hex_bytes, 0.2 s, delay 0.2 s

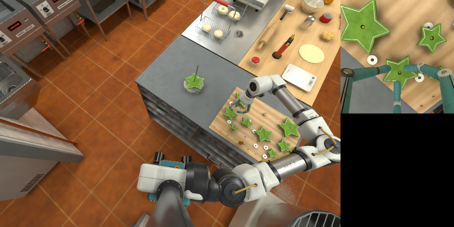R 429 944 397, -1 100 -1, -37 -2 -93, 32, tips 0 -22 199, 19 11 199, -20 11 199. Base. Camera 1024, -1 93 36, 100 1 0

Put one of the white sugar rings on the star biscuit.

99D9A380B81680D77BCBA800800800800800800800800800800800800
